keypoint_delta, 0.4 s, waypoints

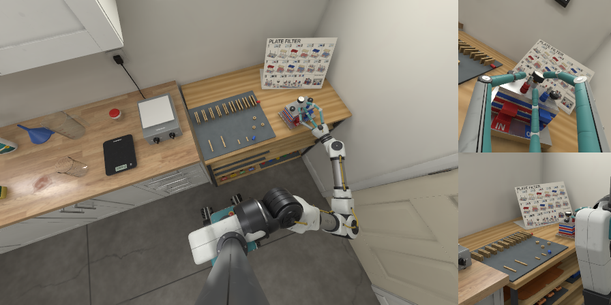R 431 841 605, -39 1 92, 92 -1 39, 42, tips 0 -28 199, 24 14 199, -21 14 199. Base. Camera 979, -1 93 36, 100 1 0

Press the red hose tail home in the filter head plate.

R501453507500579484511568493t500499501i501501500m494502500 B500500500
